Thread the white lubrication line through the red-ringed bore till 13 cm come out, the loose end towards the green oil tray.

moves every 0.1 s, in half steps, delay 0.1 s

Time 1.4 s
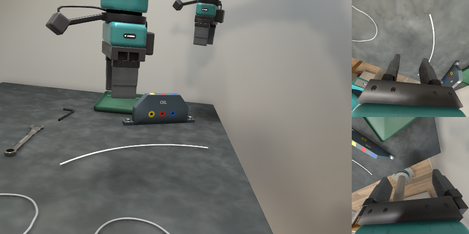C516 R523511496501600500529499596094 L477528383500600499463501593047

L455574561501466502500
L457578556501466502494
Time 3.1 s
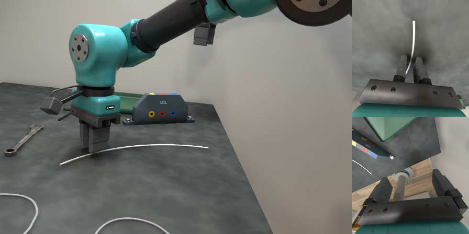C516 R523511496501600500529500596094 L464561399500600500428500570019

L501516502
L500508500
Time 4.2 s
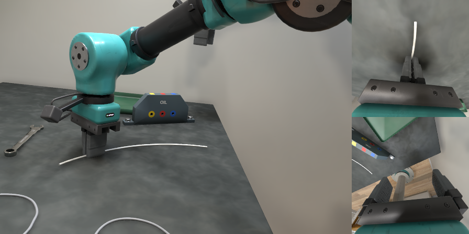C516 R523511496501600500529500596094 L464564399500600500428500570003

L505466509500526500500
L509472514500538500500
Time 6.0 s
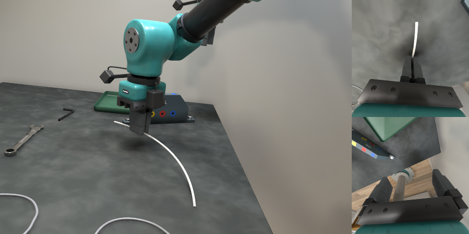C516 R523511496501600500529500596094 L486556419498600502569500572003

L544504538500552500500
L542504539500550500500
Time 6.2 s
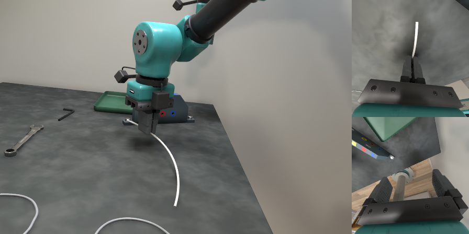C516 R523511496501600500529500596094 L490557423498600504582500557003

L542506539502550499500
L540504538502546499500
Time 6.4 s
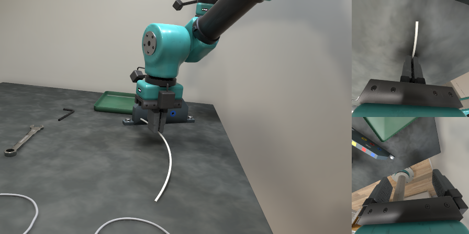C516 R523511496501600500529500596094 L495557427498600504591500541003

L534502533502538499500
L527500525502528499500
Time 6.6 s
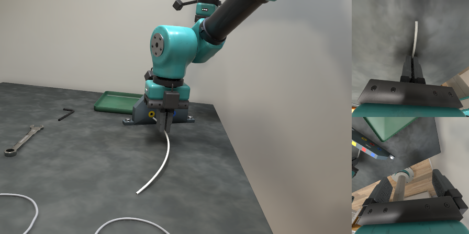C516 R523511496501600500529500596094 L499558431499600505597500524003

L513500513500516500500
L504500505
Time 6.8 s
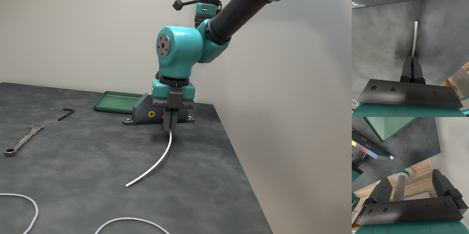C516 R523511496501600500529500596094 L503558434500600505599500511003

hold
hold
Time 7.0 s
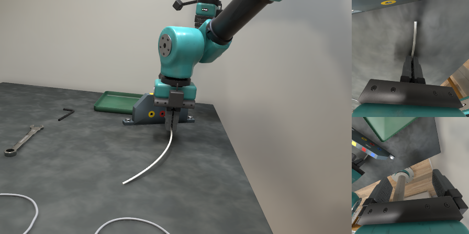C516 R523511496501600500529500596094 L503558435500600505600500510003

L499500511500494500500
L499498521500490500500
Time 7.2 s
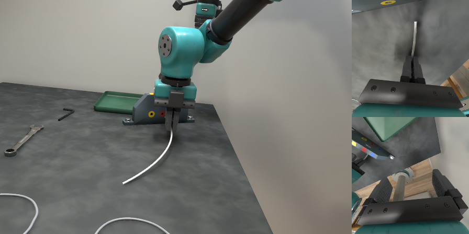C516 R523511496501600500529500596094 L503558435500600505599500510003

L499498523498492501500
L498500520498492501500
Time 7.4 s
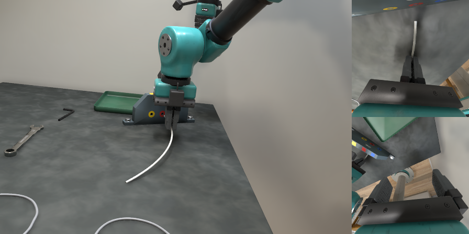C516 R523511496501600500529500596094 L503557437500600505599500514003

L497500518500492500500
L497500518500494500500
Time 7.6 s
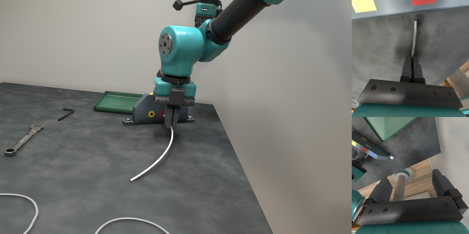C516 R523511496501600500529500596094 L502557439499600504599500517003

L497500522500492500500
L495500525500490500500
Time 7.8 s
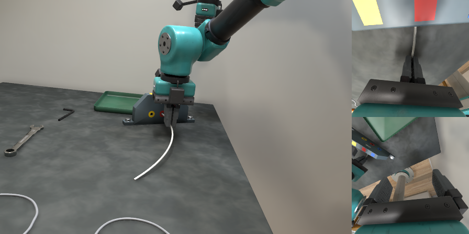C516 R523511496501600500529500596094 L502557441499600504598500519003

L495498529498488501500
L493498532498488501500
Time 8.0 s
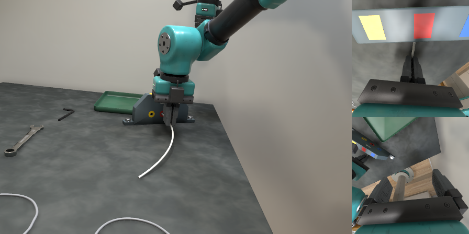C516 R523511496501600500529500596094 L502557443499600504597500523003

L492500532498488501500
L492500526500490500500
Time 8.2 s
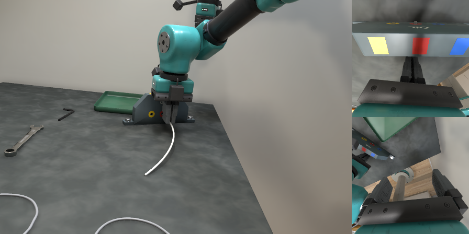C516 R523511496501600500529500596094 L501557447499600503596500527003

L495500516
hold
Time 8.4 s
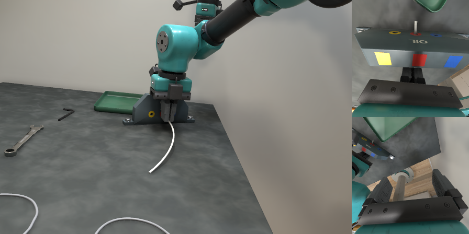C516 R523511496501600500529500596094 L500557450499600503595500531003

hold
hold
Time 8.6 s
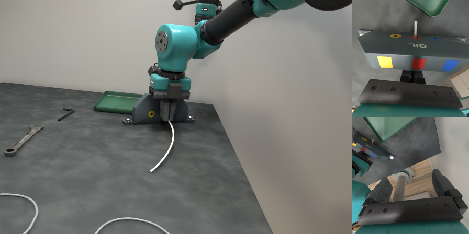C516 R523511496501600500529500596094 L500557451499600503595500531003

L500500500499500498520
hold
hold
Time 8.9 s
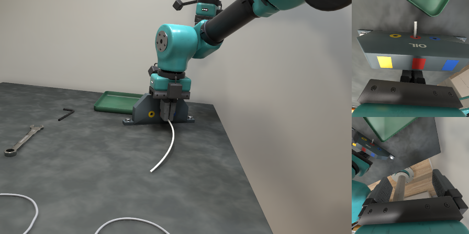C516 R523511496501600500529500596094 L500557451499600503595500531003

hold
hold
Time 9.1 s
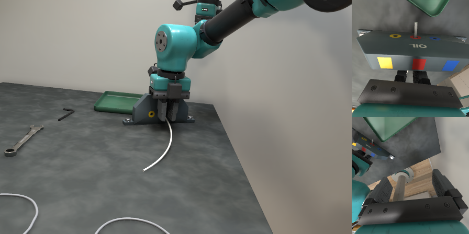C516 R523511496501600500529500596094 L500557451500600503595500531021

hold
L504500492501502502500
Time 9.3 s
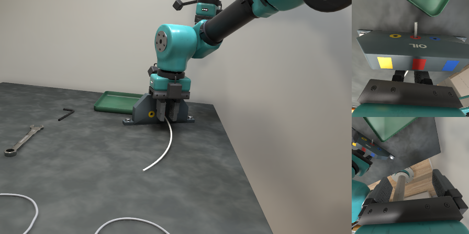C516 R523511496501600500529500596094 L500557451500600503595500531023

L507500477503508501500
L511502456502516499500
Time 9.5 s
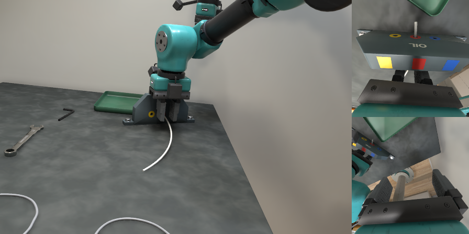C516 R523511496501600500529500596094 L500557450499600503595500531023

L514504439504524499500
L516510425504530499500
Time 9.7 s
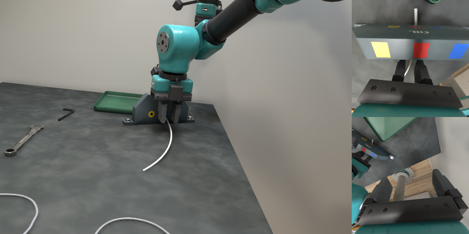C516 R523511496501600500529500596094 L501557446499600504597500525023

L511518417504532499500
L508522420504530501500
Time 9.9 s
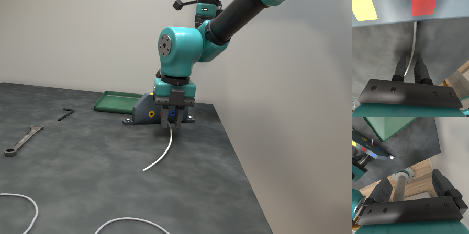C516 R523511496501600500529500596094 L503558437500600505599499514023

L503522419504530501500
L499516431503526501500
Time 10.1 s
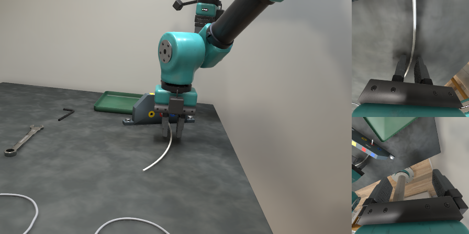C516 R523511496501600500529500596094 L504561429500600507600499503023

L495508447500520500500
L498502467500512500500
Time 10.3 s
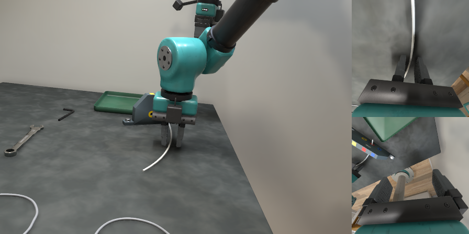C516 R523511496501600500529500596094 L504563421501600508600500492023

L498500486
L499500498500502500500
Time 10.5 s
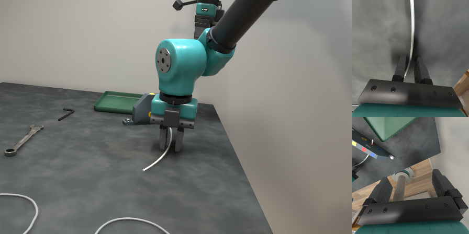C516 R523511496501600500529500596094 L503563417501600508599500487023

hold
hold
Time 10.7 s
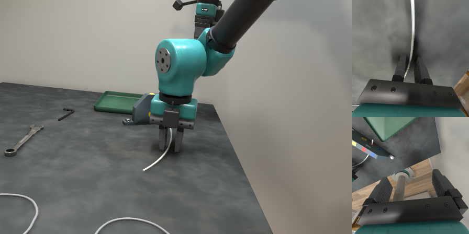C516 R523511496501600500529500596094 L503563417501600508599500486023

L500500500500500500477
hold
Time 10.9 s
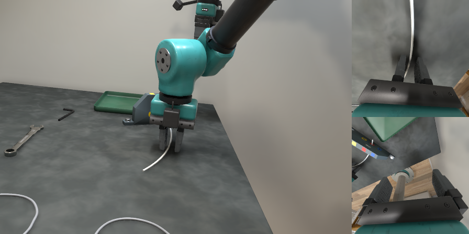C516 R523511496501600500529500596094 L503563417501600508599500486023

hold
hold
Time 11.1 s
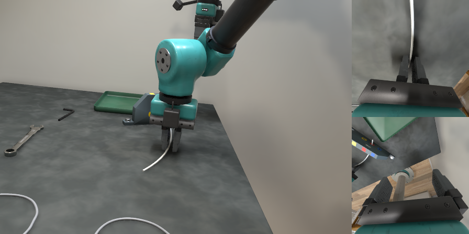C516 R523511496501600500529500596094 L503563417501600508599500486008

hold
hold
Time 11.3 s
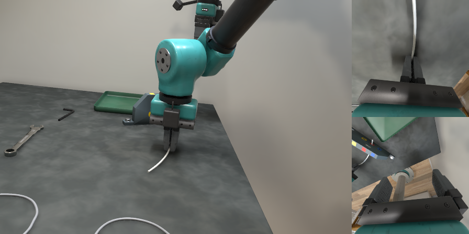C516 R523511496501600500529500596094 L503563417501600508599500486003

L501500508500496500500
L503498522500492500500
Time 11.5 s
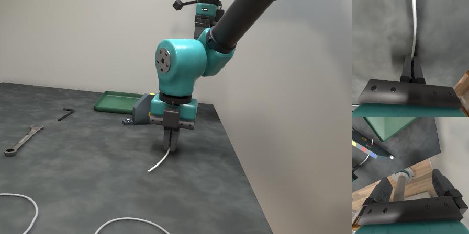C516 R523511496501600500529500596094 L503563417501600508599500487003

L504496537502488499500
L500492544502484499500
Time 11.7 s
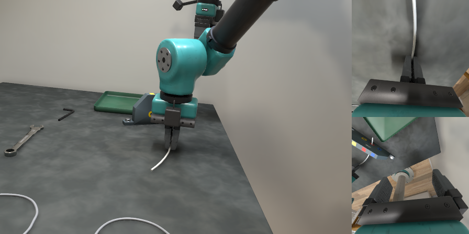C516 R523511496501600500529500596094 L504563420501600508600500490003

L499492549503482501500
L500492551503482501500
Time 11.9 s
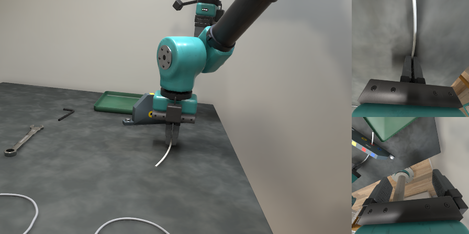C516 R523511496501600500529500596094 L503562425500600509600500497003

L497492549502484499500
L498494551502482499500
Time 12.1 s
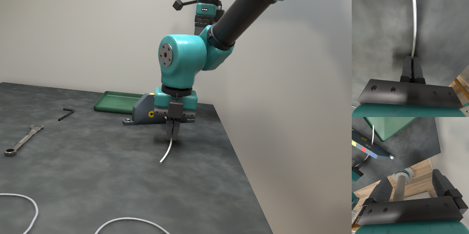C516 R523511496501600500529499596094 L503561430500599510600500504003

L496496552503480501500
L493494551503480501500
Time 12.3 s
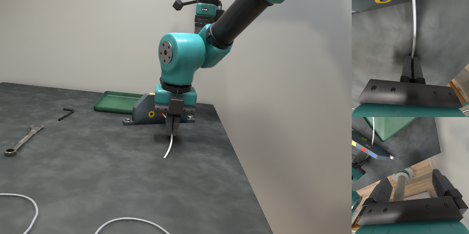C516 R523511496501600500529499596094 L503560436499599511599500511003

L493496544502482499500
L493498538500484500500
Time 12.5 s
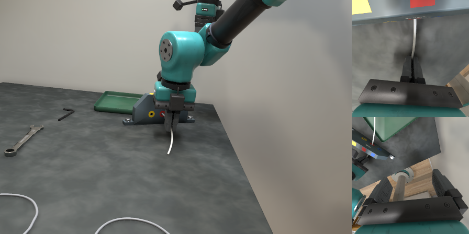C516 R523511496501600500529499596094 L502560441498599511598500518003

L496498527500490500500
L498498513
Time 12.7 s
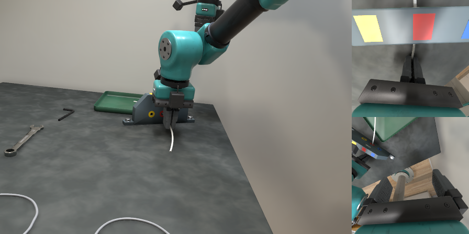C516 R523511496501600500529500596094 L502560445498599511597500523003

hold
L500502500
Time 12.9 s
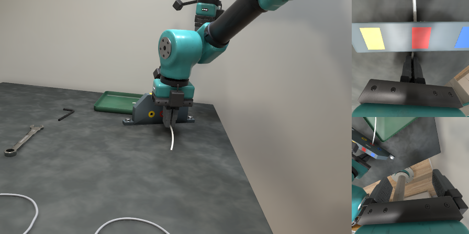C516 R523511496501600500529500596094 L501559446498599511597500524003

hold
L500500500500500500522
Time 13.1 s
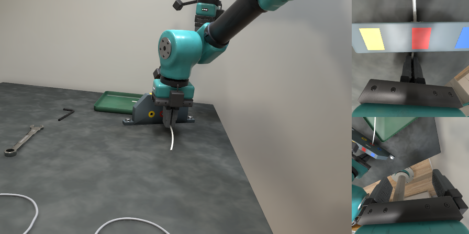C516 R523511496501600500529500596094 L501559446498599511597500524003

hold
hold
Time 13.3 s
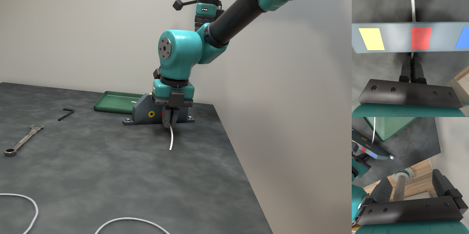C516 R523511496501600500529500596094 L501559446498599511597500524010

hold
hold
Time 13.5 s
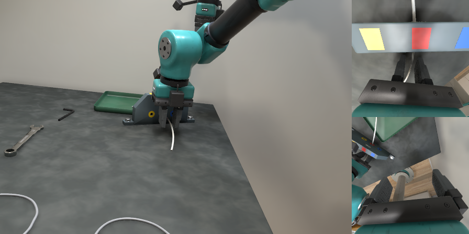C516 R523511496501600500529500596094 L501559446498599511597500524025

hold
L502494499498500501507
L503480495
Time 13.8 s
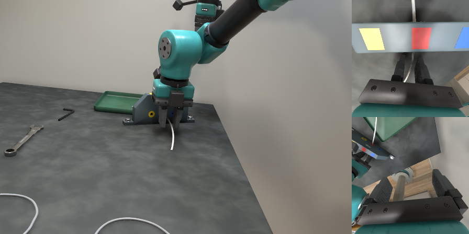C516 R523511496501600500529500596094 L501559446497599511597500524025

L505460490496500499517
L510438480493500498500
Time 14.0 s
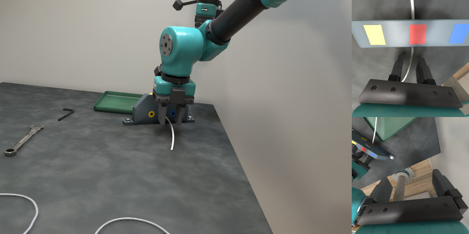C516 R523511496501600500529500596094 L502556445497599510597500524036

L521422468493500498519
L529418455493500498500
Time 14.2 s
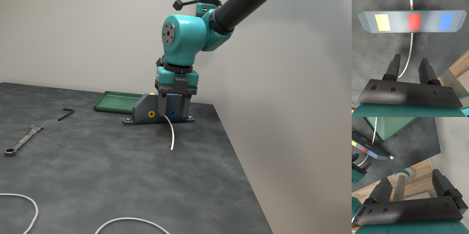C516 R523511496501600500529500596094 L503549443498600508597500524049

L537420446491500497517
L542432440491500497500
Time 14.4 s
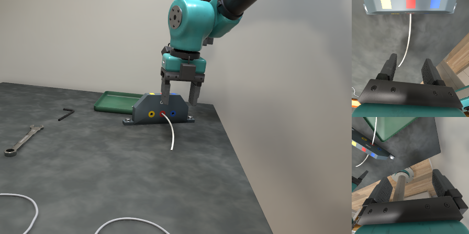C516 R523511496501600500529500596094 L507540437499600505597500524064

L540448443493500498507
L533464452495500497500
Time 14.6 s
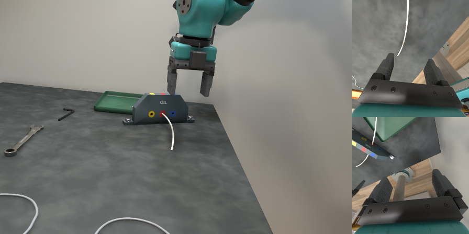C516 R523511496501600500529500596094 L512533431499600502597500524075

L521478468
L510492486497500499500
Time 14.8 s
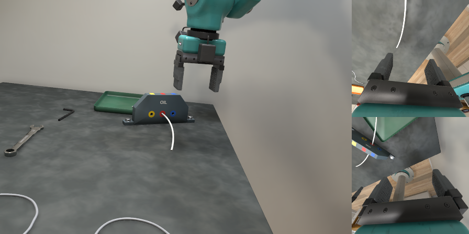C516 R523511496501600500529500596094 L515530426500600501597500524075

hold
hold
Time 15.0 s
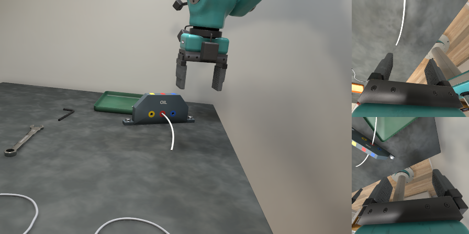C516 R523511496501600500529500596094 L516529425500600500597500524075

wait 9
L499500498
hold
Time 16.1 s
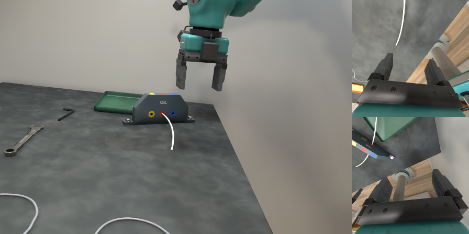C516 R523511496501600500529500596094 L516529425500600500597500524075

L500500500
hold
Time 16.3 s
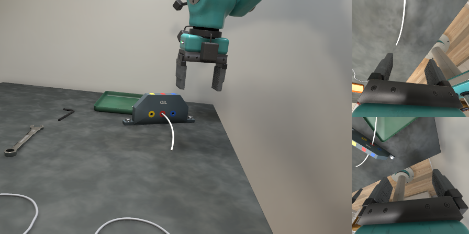C516 R523511496501600500529500596094 L515529425500600500597500524075

hold
